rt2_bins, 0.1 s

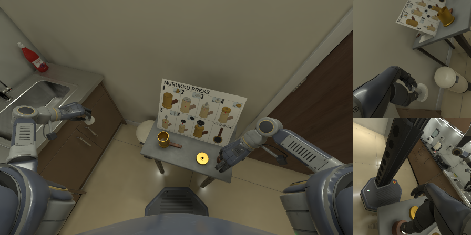R 264 -225 134, 0 0 -100, -49 87 0, 76, tips 15 1 125, 23 92 125, 6 92 126, -10 40 66, -21 39 60. L 504 480 133, 32 6 -95, -56 82 -14, 8, tips 15 -35 125, 24 -58 126, 6 -57 125, -10 -43 56, -22 -42 51. Base. Head 0 57. Camera 102 1 762, 54 0 -84, 0 -100 0

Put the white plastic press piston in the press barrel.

0 128 128 128 128 128 128 53 128 128 128 128 128 128 128 128 128 128 128 128 128 128 128 128 128 128 128 128 128 255 128 128 128 128 128 128 128 128 128 128 128 128 128 128 128 125 122 140 128 128
